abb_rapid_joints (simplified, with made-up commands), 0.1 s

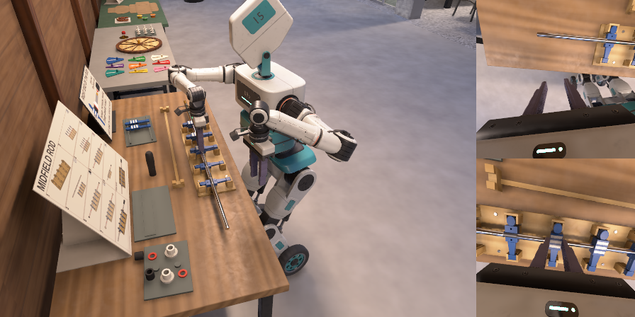R joints 94 22 -84 110 -84 96 102, 371 -41 70, 0 0 -100, -23 -97 0, 31. L joints 131 81 -102 111 -72 115 33, 340 410 187, 0 0 -100, 0 -100 0, 44. Torso joints 289. Base. Camera 870 1260 994, -38 -72 -59, -88 48 -2
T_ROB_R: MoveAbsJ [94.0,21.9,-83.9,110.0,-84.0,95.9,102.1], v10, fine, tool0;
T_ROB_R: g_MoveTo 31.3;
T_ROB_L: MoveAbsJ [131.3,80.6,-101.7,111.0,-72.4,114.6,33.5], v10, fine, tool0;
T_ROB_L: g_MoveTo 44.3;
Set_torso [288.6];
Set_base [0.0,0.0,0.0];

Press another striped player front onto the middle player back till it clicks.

T_ROB_R: MoveAbsJ [93.1,22.0,-84.6,110.0,-85.0,95.1,101.9], v40, fine, tool0;
T_ROB_R: g_MoveTo 0.2;
T_ROB_L: MoveAbsJ [131.2,80.4,-101.8,110.7,-72.4,114.5,33.4], v20, fine, tool0;
Set_base [0.1,0.0,0.0];
